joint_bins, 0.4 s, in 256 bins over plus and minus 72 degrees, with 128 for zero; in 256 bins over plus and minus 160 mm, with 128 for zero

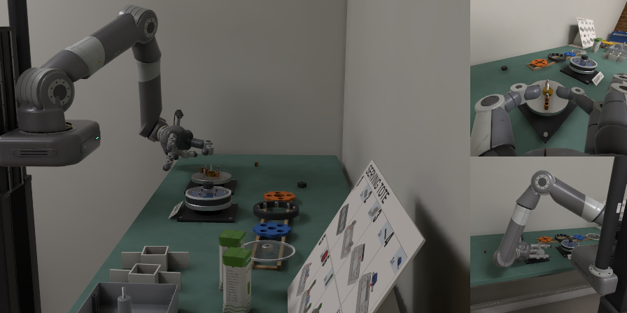R joints -54 58 15 104 149 -121 118, 444 273 101, 67 -72 -18, -73 -69 0, 25, tips 0 -25 158, 30 120 161, 0 23 161, -30 122 160. Torso joints 794. Base. Camera 640 -1629 519, -5 97 -22, 100 5 0

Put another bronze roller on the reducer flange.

128 128 128 128 128 128 128 249 128 79 139 128 128 128 128 174 140 128 128 128 128 128 128 128
